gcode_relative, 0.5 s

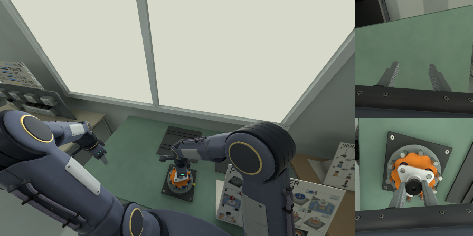R 343 81 113, 0 0 -100, 95 32 0, 30. L 278 500 181, 0 0 -100, 26 97 0, 60. Base. Camera 54 23 762, 73 19 -65, 25 -97 0

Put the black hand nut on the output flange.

T1 G91 G1 X0.0 Y-0.1 Z0.0 A0.2 B0.3 C-42.1 S0.5
